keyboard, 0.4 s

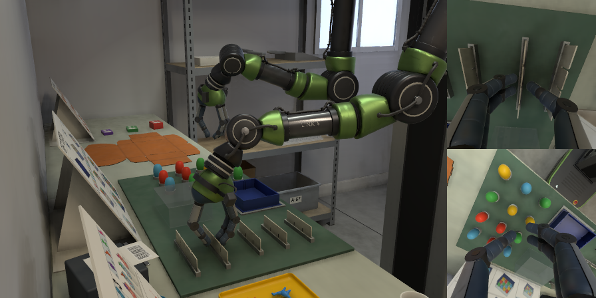R -41 299 1238, 0 100 0, 89 0 -45, 16, tips 0 -17 145, 12 16 146, -12 16 146. L -28 422 792, 0 100 0, -92 0 -40, 15, tips 0 17 145, 12 -16 147, -12 -16 147. Base. Camera 1266, 0 27 96, 100 2 0

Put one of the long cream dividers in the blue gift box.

L> x15 thumb 0 -6 0 index 0 6 0 middle 0 6 0
